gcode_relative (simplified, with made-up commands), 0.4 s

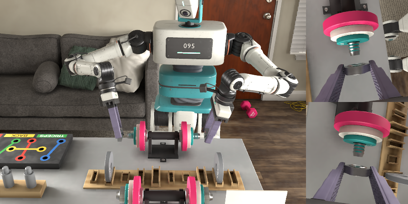R 476 -263 84, 39 27 -88, 91 7 42, 53. L 453 81 86, -15 -26 -96, -98 -7 17, 53. Base. Camera 1555 -27 752, -90 -8 -43, -9 100 0

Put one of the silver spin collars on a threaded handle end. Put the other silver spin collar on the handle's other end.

T1 G91 G1 X-1.1 Y0.8 Z-2.5 A0.2 B-0.4 C0.4 S38.9
T2 G91 G1 X-0.6 Y0.1 Z-3.4 A0.0 B0.2 C0.0 S39.2
